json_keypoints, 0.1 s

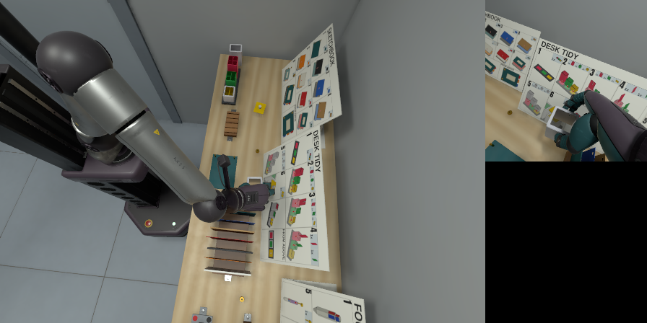R 527 -136 186, 0 37 -93, 100 1 0, 44, tips 16 18 125, 24 78 126, 6 78 125, -10 43 56, -22 42 51. Base. Camera 481 -316 881, 1 36 -93, 100 1 1
{"arm": {"points": [526.9, -181.0, 297.2, 494.9, -136.7, 185.7, 559.2, -136.3, 185.9], "thumb": [15.5, 18.5, 124.6], "index": [23.8, 77.8, 125.8], "middle": [6.1, 77.8, 125.2], "ring": [-9.6, 42.7, 55.8], "little": [-21.9, 41.8, 50.6]}, "base": [0.0, 0.0, 0.000]}

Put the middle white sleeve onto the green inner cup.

{"arm": {"points": [513.5, -110.0, 293.6, 489.3, -65.5, 182.1, 538.4, -65.6, 182.3], "thumb": [16.5, 33.7, 121.6], "index": [23.3, 69.9, 124.8], "middle": [5.9, 70.8, 123.3], "ring": [-9.7, 43.0, 55.7], "little": [-21.5, 41.8, 50.6]}, "base": [-0.1, 0.1, 0.000]}
